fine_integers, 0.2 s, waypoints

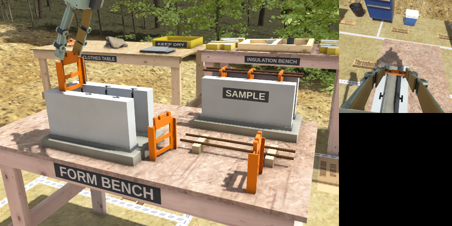R 1121 -422 1033, 44 0 -90, 1 -100 0, 74. Base. Camera 336 414 1185, 42 -84 -33, -90 -44 -3
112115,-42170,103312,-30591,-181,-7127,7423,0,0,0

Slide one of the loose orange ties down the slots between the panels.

112110,-42139,98210,-30586,-73,-7102,6241,53,-6,0
